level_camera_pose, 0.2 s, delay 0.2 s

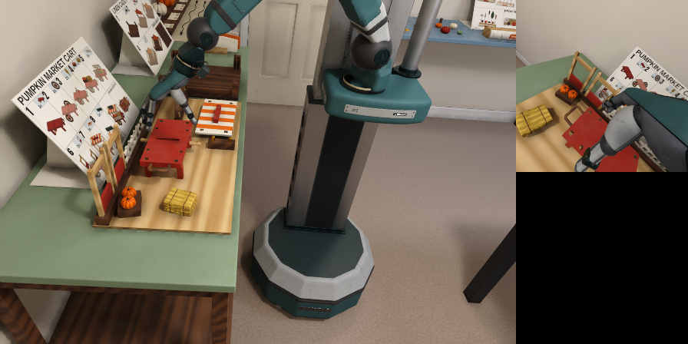R -187 513 807, 14 98 -11, -98 13 -14, 96, tips 15 -12 123, 21 106 124, 4 106 125. Base. Camera 1501, 5 63 77, 100 -8 0
R453628452514598489402513486096t500500500i500500500m500500500 B500500500

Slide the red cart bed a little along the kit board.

R443640468514598486401514501096
